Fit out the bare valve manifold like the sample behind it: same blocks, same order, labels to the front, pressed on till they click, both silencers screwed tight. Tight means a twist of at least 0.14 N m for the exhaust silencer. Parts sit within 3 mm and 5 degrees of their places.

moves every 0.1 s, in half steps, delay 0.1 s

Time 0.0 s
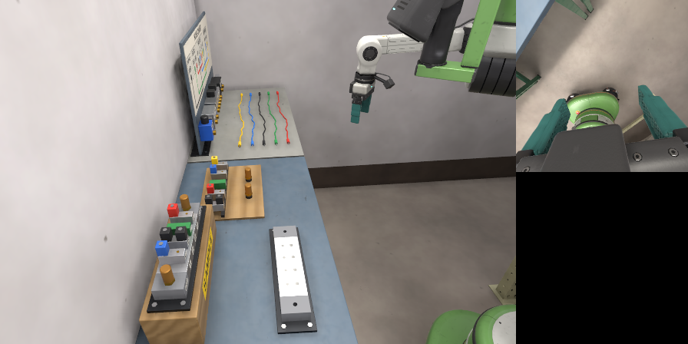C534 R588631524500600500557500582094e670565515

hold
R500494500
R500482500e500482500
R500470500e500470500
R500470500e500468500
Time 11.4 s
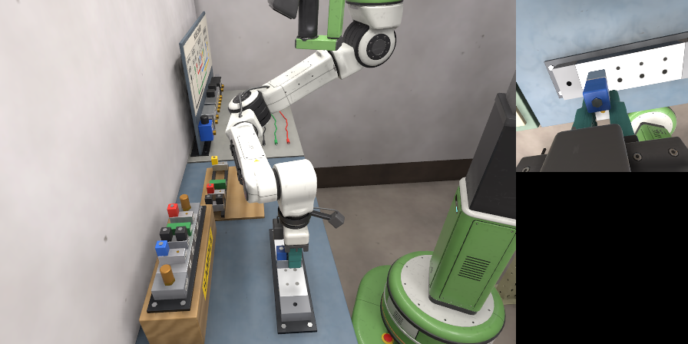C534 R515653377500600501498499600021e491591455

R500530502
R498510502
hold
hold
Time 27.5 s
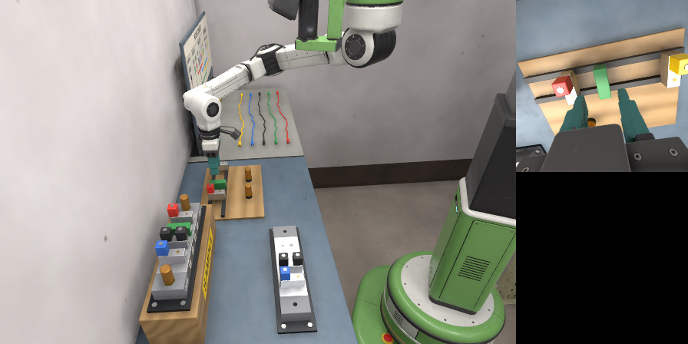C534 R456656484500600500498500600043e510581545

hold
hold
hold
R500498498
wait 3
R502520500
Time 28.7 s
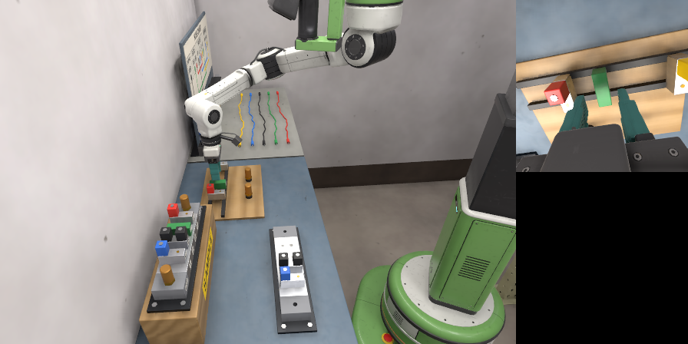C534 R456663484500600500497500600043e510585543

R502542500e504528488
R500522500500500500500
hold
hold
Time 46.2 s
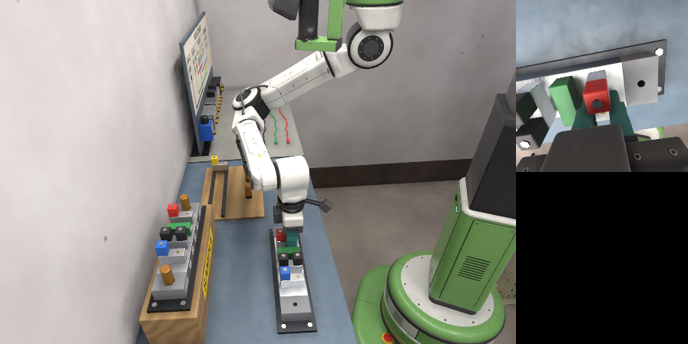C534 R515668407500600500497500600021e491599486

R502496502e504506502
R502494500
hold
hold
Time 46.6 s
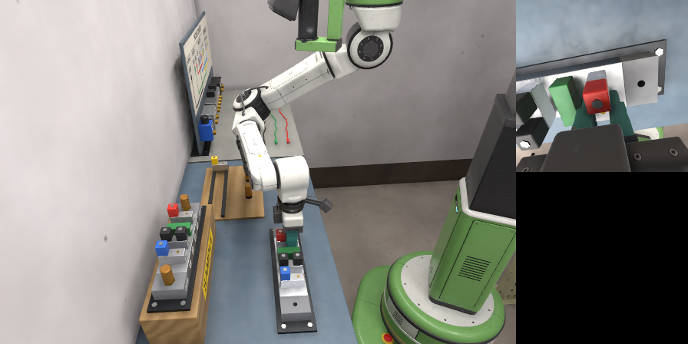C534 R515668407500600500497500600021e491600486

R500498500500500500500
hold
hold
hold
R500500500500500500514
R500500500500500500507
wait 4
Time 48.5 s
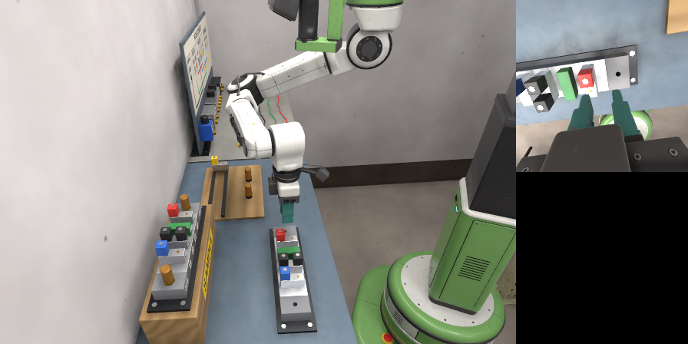C534 R511648415500600500492500600028e487590492

R454500601500480500500
R452504601500480500500
R452506601500480500500
R452506599502480500500e542474603
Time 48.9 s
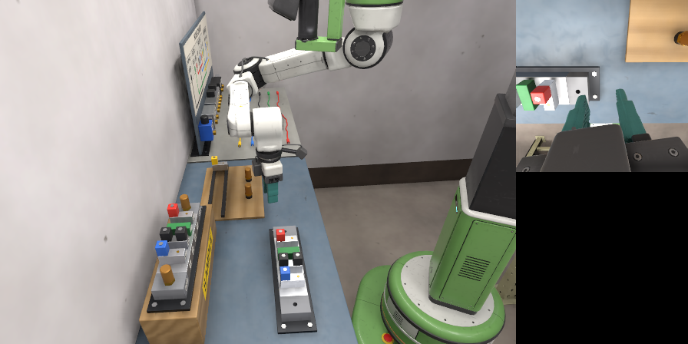C534 R501648436500600500477500597042e491584515

R452506601502480500500e548476595
R452506601500480500500e552472589
R452508599500480500500e554474581
R456520591500482500500
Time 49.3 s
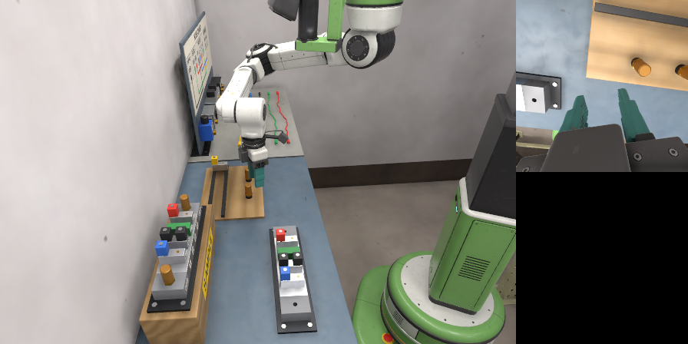C534 R491649458500600500463500593043e501578536

R462534577502484500500
R475542551502488500500
R487540524
R496526508
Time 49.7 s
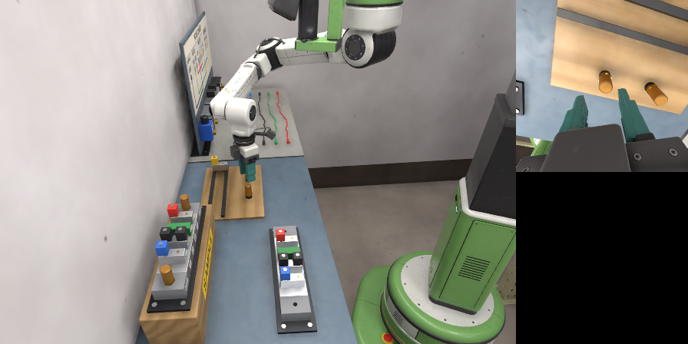C534 R484656471500600501454500589043e510576546

hold
hold
hold
R500526500
R502550500498500502500
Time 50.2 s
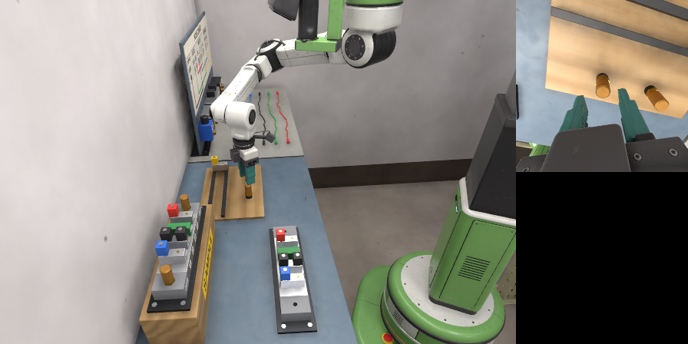C534 R484659472500600501454500589043e510578547

R502558500
R500546500e508532494
R500526500
hold
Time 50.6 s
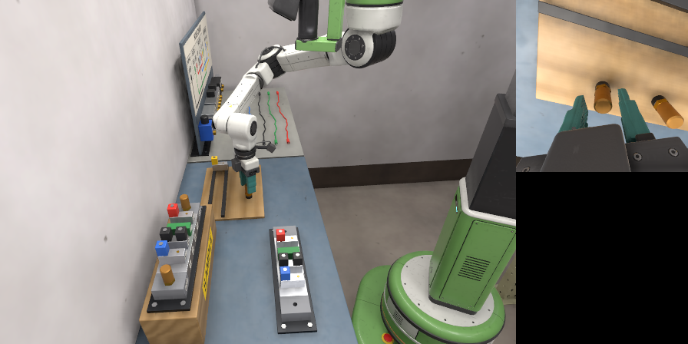C534 R484669472500600500454500589043e512584545

R500500500
R500500498500500500460
R500500500500500500460
R502498500500500500460
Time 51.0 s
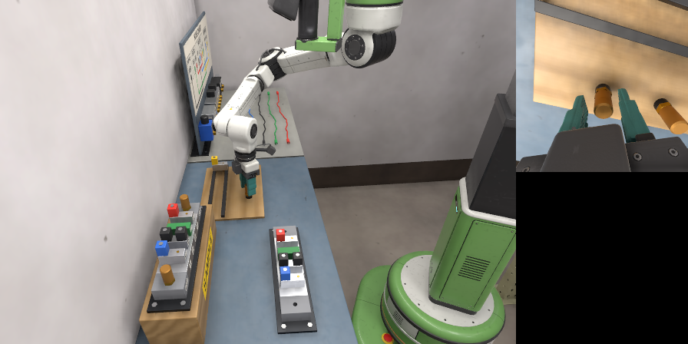C534 R484670472500600500454500589043e512585545

hold
hold
R500500500500500500467
hold
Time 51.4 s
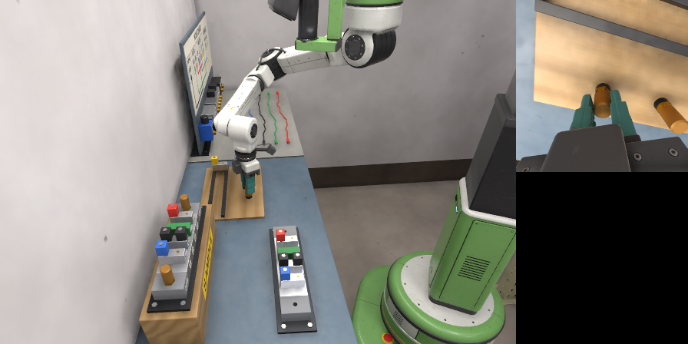C534 R484670472499600500454500589023e512585545

hold
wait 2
R500470500
R500438500
R500410496
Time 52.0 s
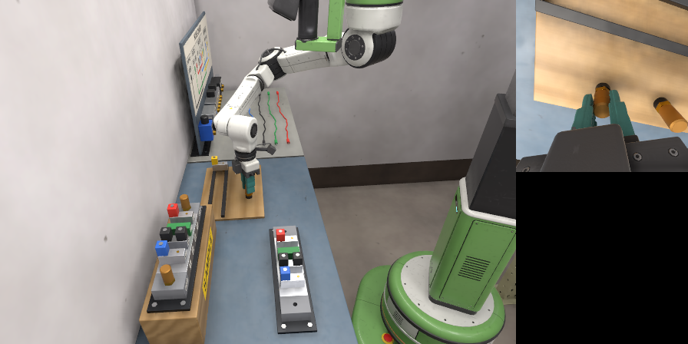C534 R484668472499600500454500589022e512584546

R504400484500498500500e486450504
R513416452500492500500
R522446421500488498500
R528474399502488498500
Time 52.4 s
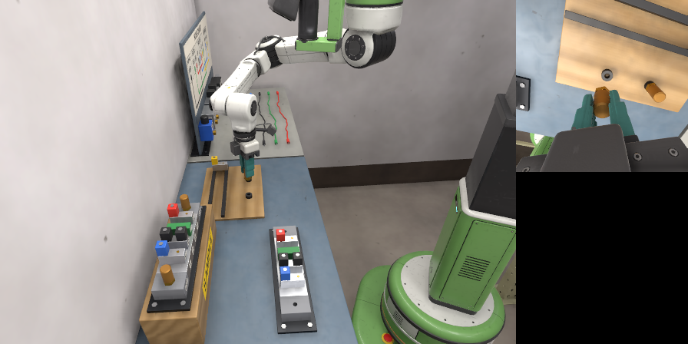C534 R485650468499600499452500587022e508574546

R531490391500486500500
R531498389500486500500e440520401
R531498389500486500500e446520397
R531500389498486500500e455520393
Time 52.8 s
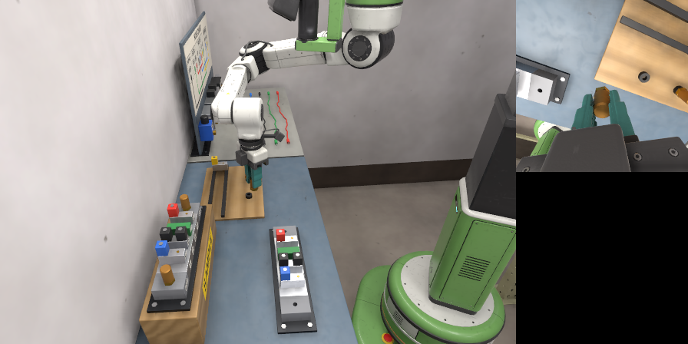C534 R491646446500600500443500582022e494575527

R531500391498486500500e463518389
R529498391500486500500
R531498389500486500500
R531500389498486502500
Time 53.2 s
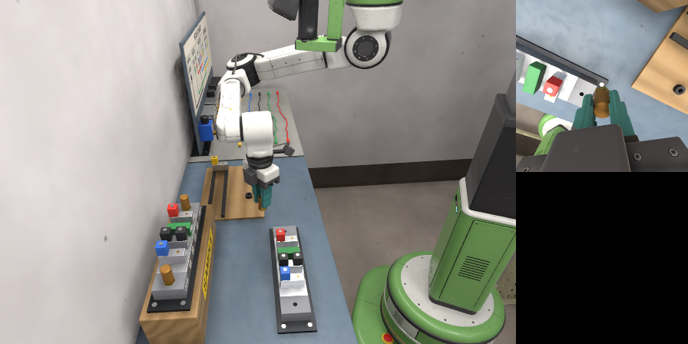C534 R497646422500600500435500576022e485578503

R531500391498486502500
R531498391498486500500
R531498391500488500500
R531498391500488500500e515506386
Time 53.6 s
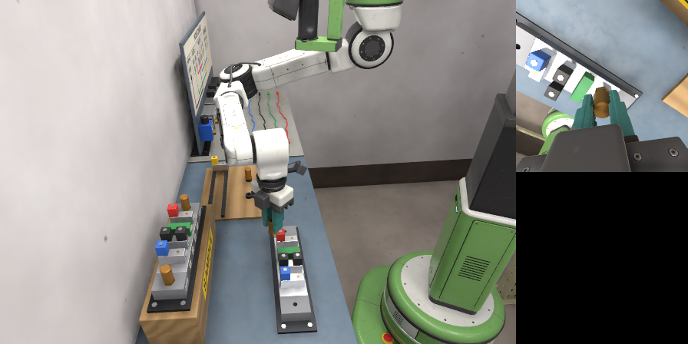C534 R504646399500600500428500569022e483579478

R531500391498486500500
R531504391498486500500
R529512395498486502500
R524538415498488502500
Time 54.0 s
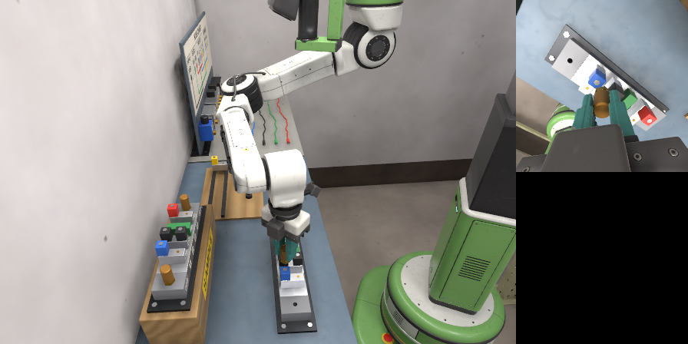C534 R510647376500600500421500562022e487579454

R515562440498492500500
R507566470500496500500
R502552490
R498530500
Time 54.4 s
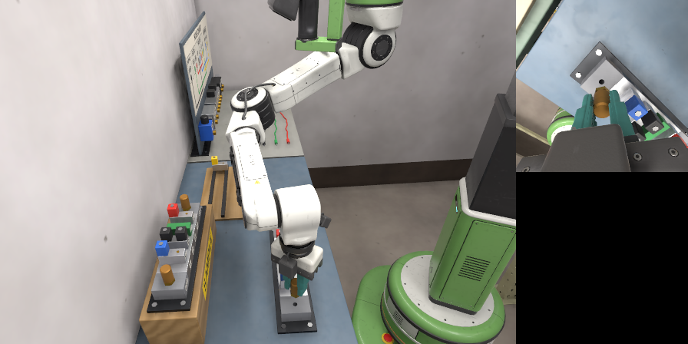C534 R514657362500600500418500557022e494584441

R498510502
hold
hold
hold
R500508502
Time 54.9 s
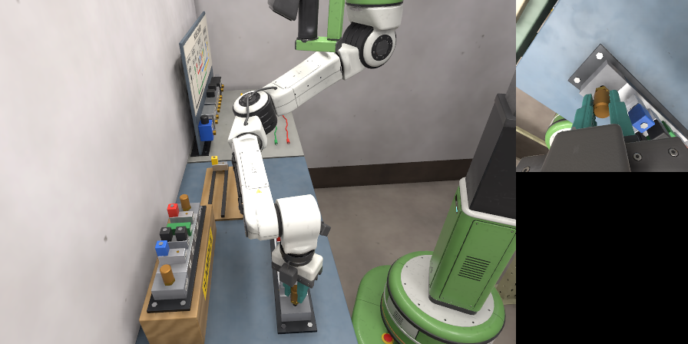C534 R514661362500600500418500557022e495585440

R502514504
R502514502
R500510500
R500510500
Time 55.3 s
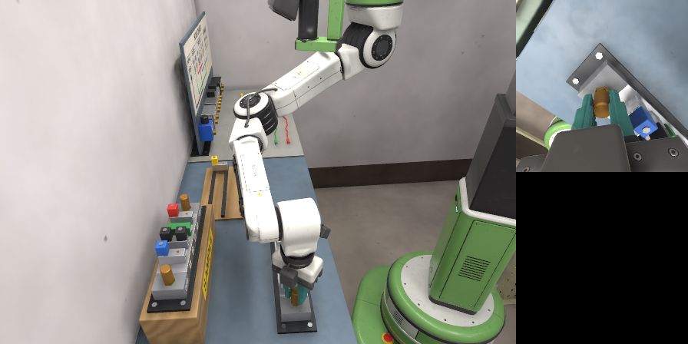C534 R514664362500600500418500557022e495587441

R500508500
R502504502500500498500
hold
hold
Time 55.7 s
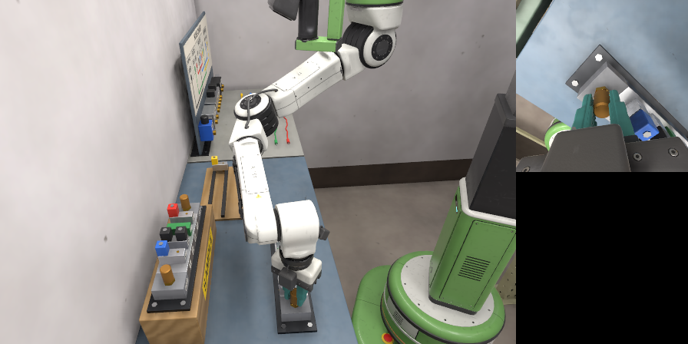C534 R513665362500600500418500557022e495587441

R502504502500548500500e504516504
R504504500500596500500
R504504500500618500500
R504504500500620500500
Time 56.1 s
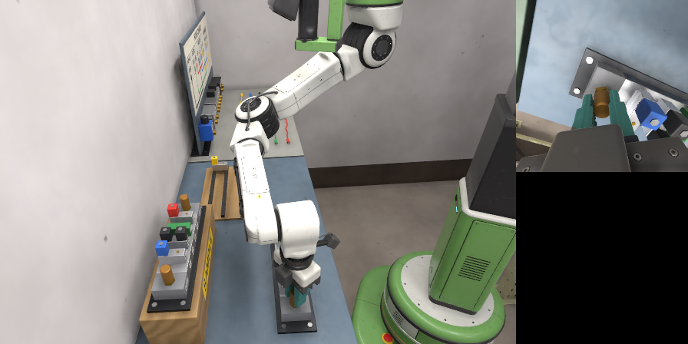C534 R513665362500600500449500586022e496589441

R504504500500620500500e510526504
R504504500500620500500
R504504498500622500500
R502504498500622500500
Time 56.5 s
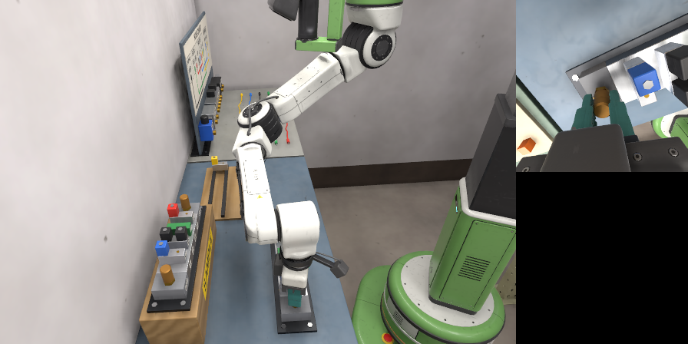C534 R513665362500600500533500594022e497593442

R502504498498620500500
R502504498498620500500e514530506
R502504498500620500500
R502504498500622500500
